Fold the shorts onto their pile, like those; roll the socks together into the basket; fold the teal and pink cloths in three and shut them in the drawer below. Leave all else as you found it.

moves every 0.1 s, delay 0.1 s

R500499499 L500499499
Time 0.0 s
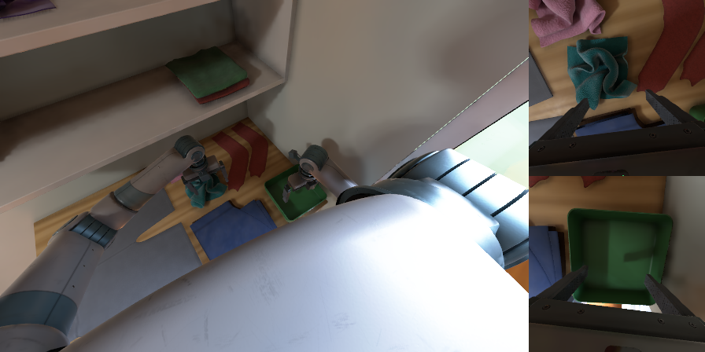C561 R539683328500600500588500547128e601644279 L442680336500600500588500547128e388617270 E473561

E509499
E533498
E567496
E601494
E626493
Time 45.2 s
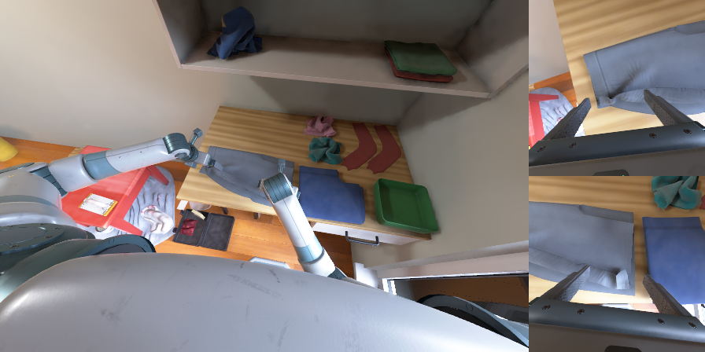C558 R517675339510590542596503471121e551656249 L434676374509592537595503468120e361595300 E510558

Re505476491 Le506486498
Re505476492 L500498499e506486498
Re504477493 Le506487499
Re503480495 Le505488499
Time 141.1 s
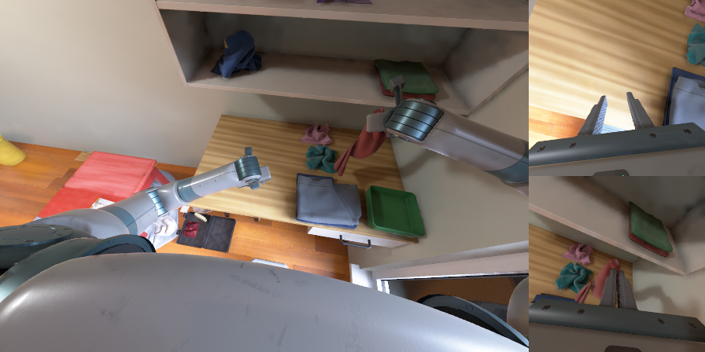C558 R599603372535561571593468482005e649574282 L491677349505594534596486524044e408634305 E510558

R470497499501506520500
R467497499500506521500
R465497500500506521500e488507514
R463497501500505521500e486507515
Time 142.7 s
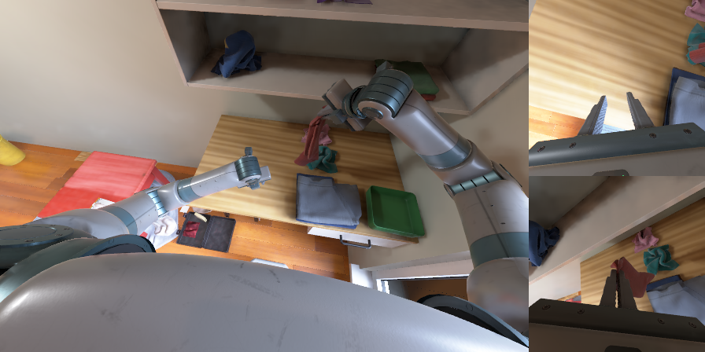C558 R545601375484571569568558456005e625594301 L491677349505594534596486524044e409634305 E510558

R463496502501506520500
R465496501501506520500
R468496501501506520500
R470496501501506521500
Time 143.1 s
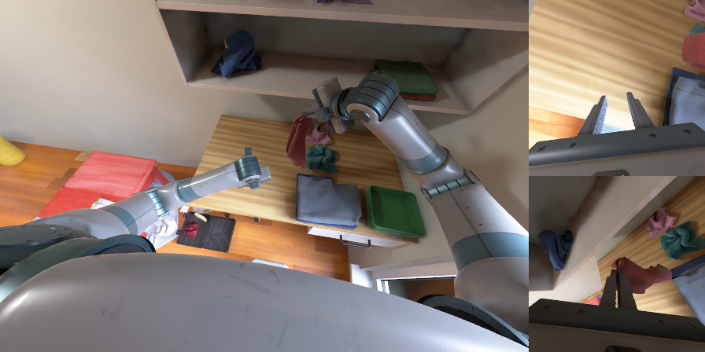C558 R534600375474567570551571452005e619600302 L491677349505594533596486524044e409634305 E510558

R474496501501506521500e484524493
R478496501501506519500
R485496500501504513500
R493498499500502507500
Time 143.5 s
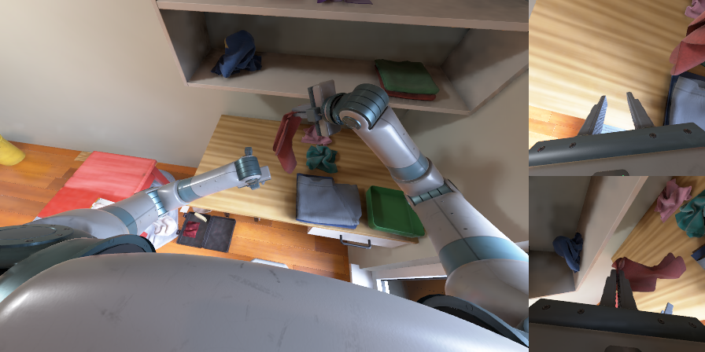C558 R526599376464559572530581449005e613609300 L491677349505594534596486524044e409634305 E510558

hold
R500499499
hold
hold
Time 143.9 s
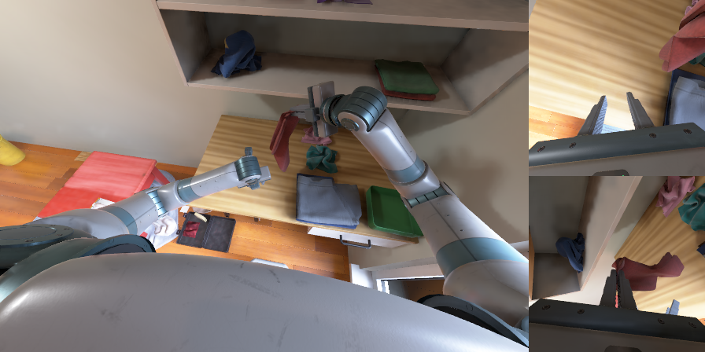C558 R525599376463558573526582449005e611611300 L491677349505594534596486524044e409634305 E510558

hold
R500499498
hold
hold
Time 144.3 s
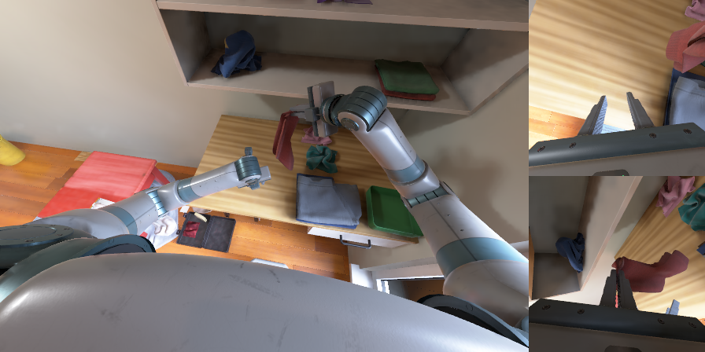C558 R525599376463558573526582449005e611611300 L491677349505594534596486524044e409634305 E510558

R500499498
hold
hold
hold
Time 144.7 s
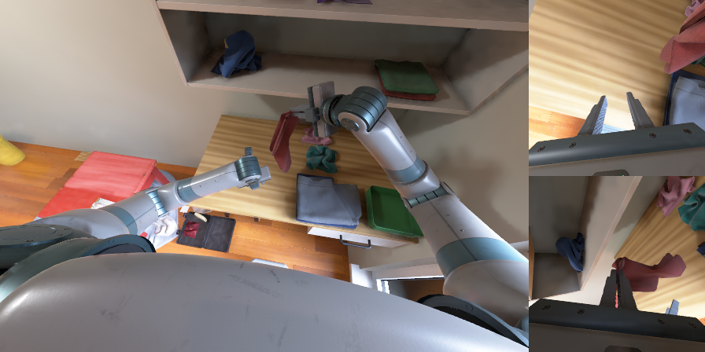C558 R525599376463558573526582449005e611611300 L491677349505594534596486524044e409634305 E510558

hold
hold
hold
hold
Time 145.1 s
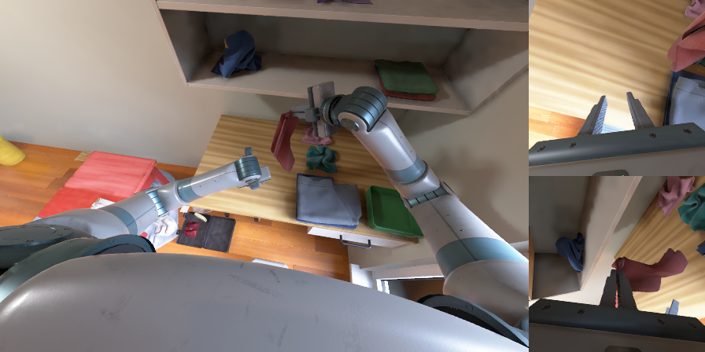C558 R525599376463558573526582449005e611611300 L491677349505594534596486524044e409634305 E510558

hold
hold
hold
hold
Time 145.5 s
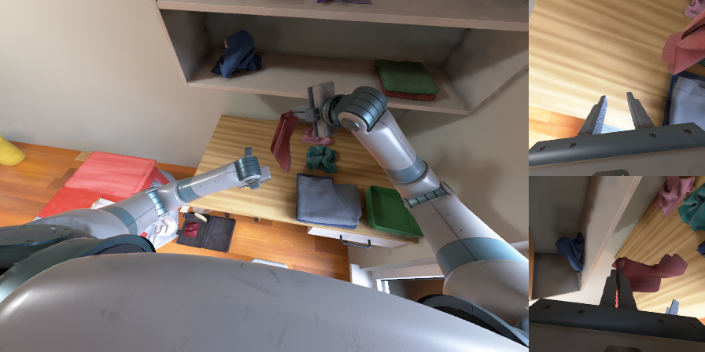C558 R525599376463558573526582449005e611611300 L491677349505594534596486524044e409634305 E510558

hold
hold
hold
hold
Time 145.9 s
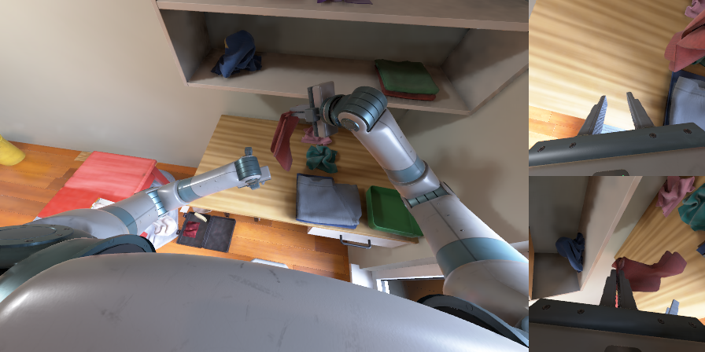C558 R525599376463558573526582449005e611611300 L491677349505594534596486524044e409634305 E510558

hold
hold
hold
hold
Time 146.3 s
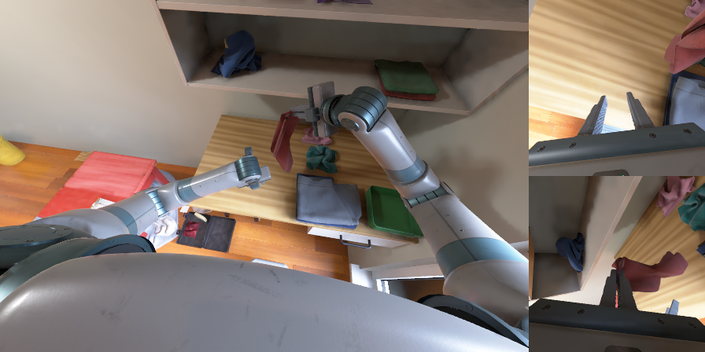C558 R525599376463558573526582449005e611611300 L491677349505594534596486524044e409634305 E510558

hold
hold
hold
hold
